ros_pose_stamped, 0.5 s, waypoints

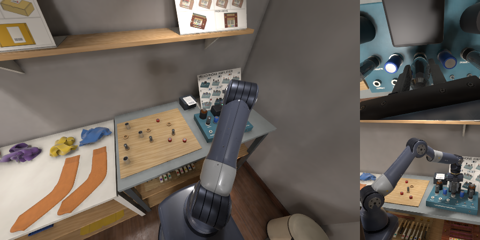R 489 -414 968, 0 0 -100, 13 -99 0, 38. Base. Camera 16 122 1567, 65 -26 -72, -37 -93 0
pose: {position: {x: 0.4894, y: -0.4136, z: 0.9681}, orientation: {x: 0.998, y: 0.065, z: -0.002, w: 0.002}}
gripper: {position: 0.0381}
base: {forward: 0.0000, left: 0.0000, turn_left: 0.000}

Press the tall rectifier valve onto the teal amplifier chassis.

pose: {position: {x: 0.4892, y: -0.4133, z: 0.9555}, orientation: {x: 0.998, y: 0.065, z: -0.002, w: 0.001}}
gripper: {position: 0.0279}
base: {forward: 0.0000, left: -0.0001, turn_left: 0.000}
